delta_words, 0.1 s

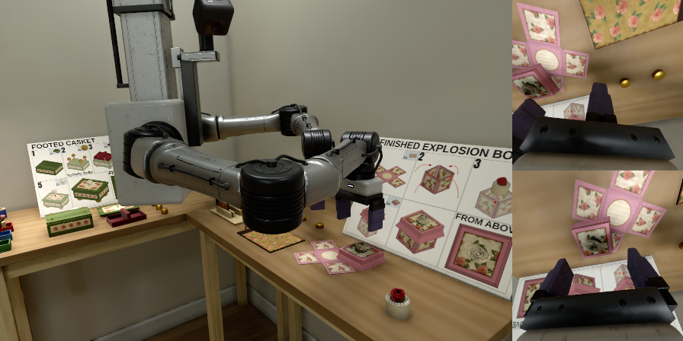R 229 304 778, 0 100 0, -50 0 86, 88. L 153 309 910, 0 100 0, -9 0 100, 0. Base. Camera 1207, -1 22 98, 100 5 0

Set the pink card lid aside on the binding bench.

R down 4 near 1 tipaway 0 L right 0 open 1 B500500500
